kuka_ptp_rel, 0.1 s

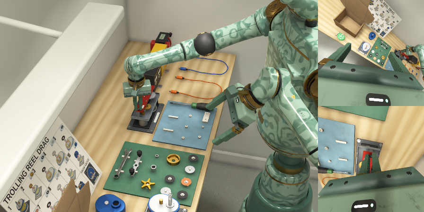R joints 58 19 -47 41 79 -102 131, 577 -278 122, -1 1 -100, 100 5 -1, 8. L joints 64 79 -26 136 118 -104 -90, 391 306 518, 66 -17 -73, -2 -98 21, 110. Torso joints 473. Base. Camera 636 1298 1396, -7 -77 -63, -99 10 -1

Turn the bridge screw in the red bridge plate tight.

R: PTP_REL {A1 -0.12, A2 -0.13, A3 0.49, A4 -0.05, A5 -0.39, A6 -0.06, A7 5.99}
R: GRIP(0.0)
L: PTP_REL {A1 0.00, A2 -0.06, A3 -0.03, A4 -0.05, A5 -0.03, A6 -0.03, A7 -0.01}
